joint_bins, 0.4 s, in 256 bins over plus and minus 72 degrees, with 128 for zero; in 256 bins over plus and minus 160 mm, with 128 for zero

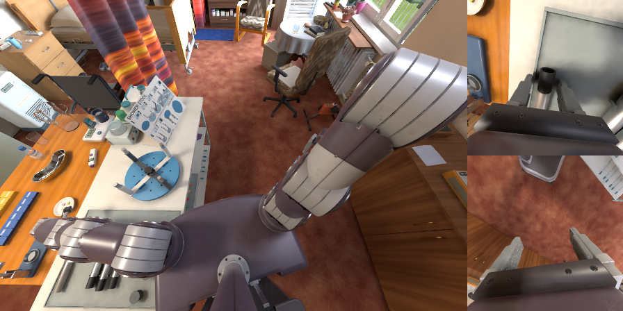R joints 58 1 10 128 -1 42 0, 203 -417 396, -1 0 -100, 85 53 -1, 94. L joints 67 98 12 17 -3 41 100, 279 727 31, 5 20 -98, -24 -95 -21, 50. Torso joints 868. Base. Camera 5 -16 927, 48 -14 -87, -27 -96 0

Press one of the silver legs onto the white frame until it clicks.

128 128 128 128 128 128 128 255 128 129 127 128 128 129 128 1 128 128 128 128
